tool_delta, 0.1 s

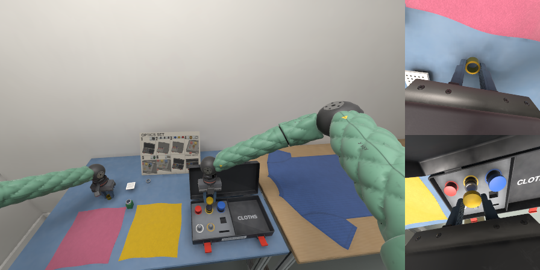R 40 717 467, 2 98 -21, 99 0 11, 37. L -566 818 556, 0 100 0, -99 0 -11, 29. Base. Camera 836, 0 55 83, 100 0 0

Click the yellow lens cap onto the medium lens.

R502500516500500500488 L500500500500500500490 B500500500
